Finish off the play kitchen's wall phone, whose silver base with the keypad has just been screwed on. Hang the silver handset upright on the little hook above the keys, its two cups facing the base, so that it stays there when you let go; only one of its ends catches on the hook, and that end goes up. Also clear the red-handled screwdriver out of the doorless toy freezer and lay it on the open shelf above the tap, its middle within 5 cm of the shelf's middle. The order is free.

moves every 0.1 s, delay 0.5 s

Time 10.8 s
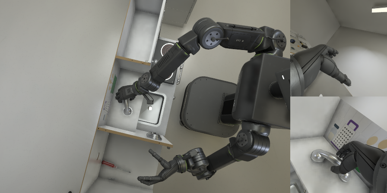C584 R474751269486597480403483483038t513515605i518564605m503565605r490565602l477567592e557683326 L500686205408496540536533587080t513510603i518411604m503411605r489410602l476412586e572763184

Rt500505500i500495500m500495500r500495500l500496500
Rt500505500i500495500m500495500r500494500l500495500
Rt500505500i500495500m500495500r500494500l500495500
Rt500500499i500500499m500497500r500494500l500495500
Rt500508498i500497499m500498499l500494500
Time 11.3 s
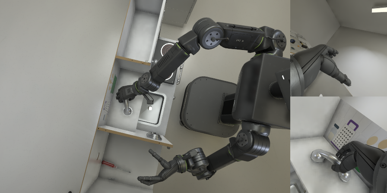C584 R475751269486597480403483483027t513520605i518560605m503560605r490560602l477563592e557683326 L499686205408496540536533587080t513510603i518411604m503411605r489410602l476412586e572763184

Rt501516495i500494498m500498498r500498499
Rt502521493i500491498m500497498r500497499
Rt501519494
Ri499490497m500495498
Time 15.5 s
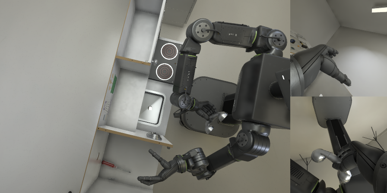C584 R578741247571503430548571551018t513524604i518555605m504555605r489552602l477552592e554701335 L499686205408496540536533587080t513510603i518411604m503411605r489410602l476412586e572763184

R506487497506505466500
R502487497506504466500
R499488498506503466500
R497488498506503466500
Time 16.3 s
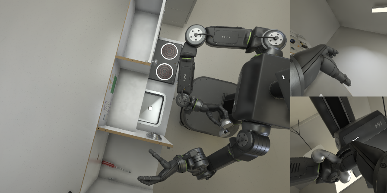C584 R585731242544469416589504545018t513524604i518555605m504555605r489552602l477552592e556722339 L500686205408496540536533587080t513510603i518411604m503411605r489410602l476412586e572763184

R482495502503500466500
R480496502503499466500
R477498503502499466500
R475500503501498466500
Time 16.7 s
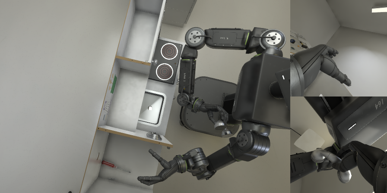C584 R583727241527461412584465542018t513524604i518555605m504555605r489552602l477552592e559733341 L500686205408496540536533587080t513510603i518411604m503411605r489410602l476412586e572763184

R473502504501498465500
R472503504501498465500e516518503
R471505504500498465500e515516503
R469507505499497466500
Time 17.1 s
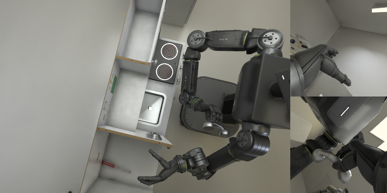C584 R575724241510457410562432539018t513524604i518555605m504555605r489552602l477552592e566746343 L500686205408496540536533587080t513510603i518411604m503411605r489410602l476412586e572763184

R467510505499497466500
R466511506499497466500
R466513506499497466500
R466515506498497466500
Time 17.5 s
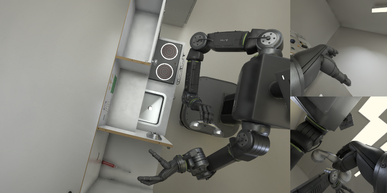C584 R565725242495458409528412539018t513524604i518555605m504555605r489552602l477552592e572754344 L499686205408496540536533587080t513510603i518411604m503411605r489410602l476412586e572763184

R465518507497496466500e512511503
R464519507497496466500e511509503
R464521508496496466500e510507503
R464521508496497466500e509506503
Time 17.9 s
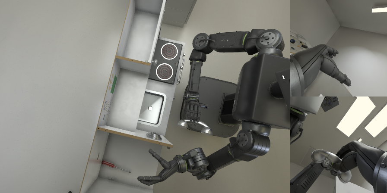C584 R553728243483462409489409540018t513524604i518555605m504555605r489552602l477552592e577759345 L499686205408496540536533587080t513510603i518411604m503411605r489410602l476412586e572763184

R465523509495496466500
R466524509495496466500
R467525510494496467500
R469524510494496469500
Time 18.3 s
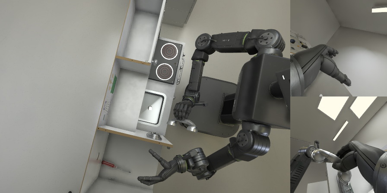C584 R541734245473469409452422540018t513524604i518555605m504555605r489552602l477552592e581763346 L500686205408496540536533587080t513510603i518411604m503411605r489410602l476412586e572763184

R473521503495497473500
R476517492496497479500e492497489
R482512483498498487500e489498482
R488507479499499493500e490498479
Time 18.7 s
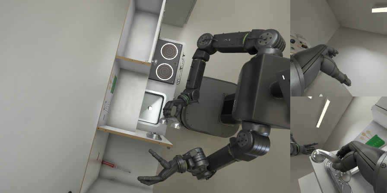C584 R528743248467477409423450541018t512524604i518555605m504555605r489552602l477552592e584765347 L500686205408496540536533587080t513510603i518411604m503411605r489410602l476412586e572763184

R495504484e493500483
R499501491
hold
hold
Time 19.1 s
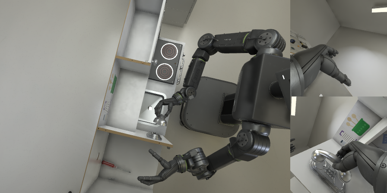C584 R517751249464482408410481539018t512524604i518555605m504555605r489552602l477552592e585765346 L500686205408496540536533587080t513510603i518411604m503411605r489410602l476412586e572763184

hold
R501499500
R500499498498501500500
R498499496497501499500
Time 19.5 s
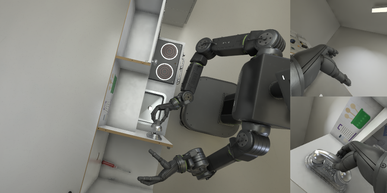C584 R514753243464484408408487538018t512524604i518555605m504555605r489552602l477552592e582765341 L499686205408496540536533587080t513510603i518411604m503411605r489410602l476412586e572763184

R498499495496501499500
R498499494
R499499494
R499498494
R500499495
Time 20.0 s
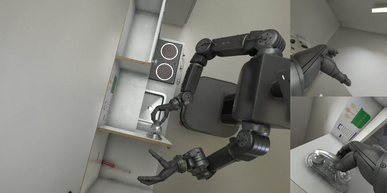C584 R514753242464483408409488539018t512524604i518555605m504555605r489552602l477552592e582765340 L499686205408496540536533587080t513510603i518411604m503411605r489410602l476412586e572763184

R500499496
R500499496
R500499497
R500499497
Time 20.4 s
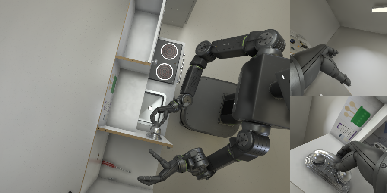C584 R513753240463481409409490540018t512524604i518555605m504555605r489552602l477552592e582766337 L499686205408496540536533587080t513510603i518411604m503411605r489410602l476412586e572763184

R500499497
R500499496
R501499501
hold
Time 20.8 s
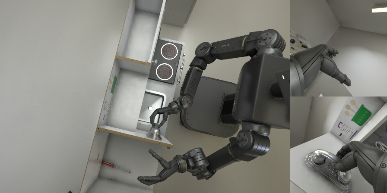C584 R513753238463481409409490540018t512524604i518555605m504555605r489552602l477552592e581766335 L499686205408496540536533587080t513510603i518411604m503411605r489410602l476412586e572763184

hold
R501499500
hold
hold
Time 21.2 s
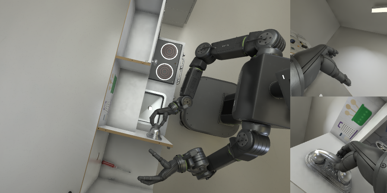C584 R512753238463481409409490540018t512524604i518555605m504554605r489552602l477552592e581766334 L500686205408496540536533587080t513510603i518411604m503411605r489410602l476412586e572763184

hold
R501501500
R501502500
R501503500
R501503500
R501503500
R501503501
R501503501
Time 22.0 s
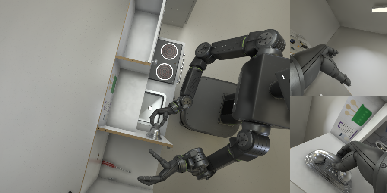C584 R513753238463481409409490540018t512524604i518555605m504554605r489552602l477552592e581766335 L500686205408496540536533587080t513510603i518411604m503411605r489410602l476412586e572763184

R501503501
R501503500
R501499501
hold
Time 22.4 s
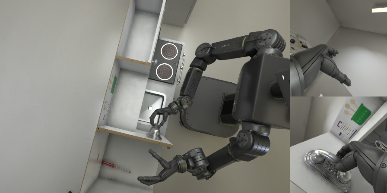C584 R512755238463481409409490540018t512524604i518555605m504554605r489552602l477552592e582766334 L499686205408496540536533587080t513510603i518411604m503411605r489410602l476412586e572763184

hold
hold
hold
hold
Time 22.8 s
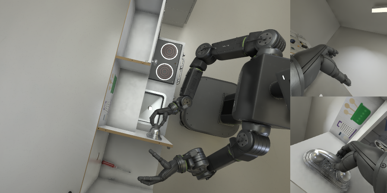C584 R513756238463481409409490540018t513524604i518555605m504555605r489552602l477552592e582767334 L500686205408496540536533587080t513510603i518411604m503411605r489410602l476412586e572763184

Rt500514496i500492498m499496499r501496499
Rt500506498i500497499m500499499r500498499
Rt500499500i500501500m500501500r500501500
Rt500499500i500501500l500501500
Rt500499500i500502500m500502500r500502500l500503500
Rt500498500i500502500m500503500r500503500l500504500
Rt500495500i500504500m500505500r500505500l500506500
Rt500492500i500507500m500508500r500509500l500510500
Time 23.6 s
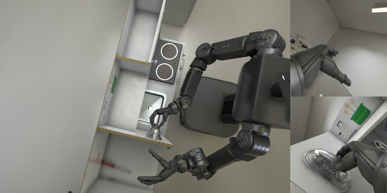C584 R513755238463481409409490540019t513523604i518556605m503555605r489552602l477552592e582767334 L500686205408496540536533587080t513510603i518411604m503411605r489410602l476412586e572763184

Rr500509500l500510500
Rt500496500l500508500
hold
hold
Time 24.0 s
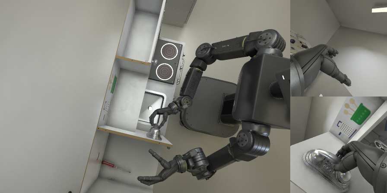C584 R513755238463481409409490540024t513521604i518558605m504558605r489555602l477555592e582767334 L499686205408496540536533587080t513510603i518411604m503411605r489410602l476412586e572763184

R501499501
R503500506
R506501514
R513505524
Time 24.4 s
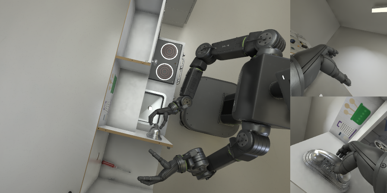C584 R513755238463481409409490540038t513514605i518565605m504565605r489565602l476567592e582767334 L499686205408496540536533587080t513510603i518411604m503411605r489410602l476412586e572763184

R520509531
R528514533
R535517532e526507533
R538519530499500500500e528506532
R539520528e528504529
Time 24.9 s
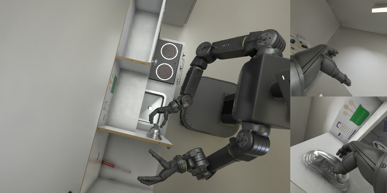C584 R514756241463481409409490540039t513514605i518565605m504565605r489565602l476567592e583767336 L499686205408496540536533587080t513510603i518411604m503411605r489410602l476412586e572763184

R535518524
R530515520
R521511514
hold
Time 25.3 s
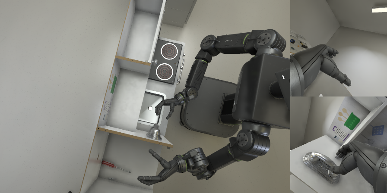C584 R523761252463481409409490540039t513514605i518565605m504565605r489565602l476567592e590769347 L500686205408496540536533587080t513510603i518411604m503411605r489410602l476412586e572763184

hold
hold
hold
hold
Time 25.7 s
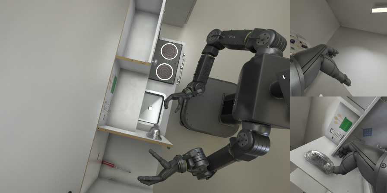C584 R534767260462481409409490540039t513514605i518565605m504565605r489565602l476567592e599771356 L500686205408496540536533587080t513510603i518411604m503411605r489410602l476412586e572763184

L495503497499499498500t500499501i500501501m500502500r500502500l500501501
L486508492499498496500t500493501i500507501m500507500r500507500l500505503
L475515486498497493500t500489501i500512501m500512500r500512500l500509504
L467521481498496491500t500486501i500510500m500512500r500512500l500509504
L461529476497495488500t500488500m500512500r500512500l501508503e500494492
L457536473496494486500t500488500i500507499m500512500r500512500l500509502e499493491
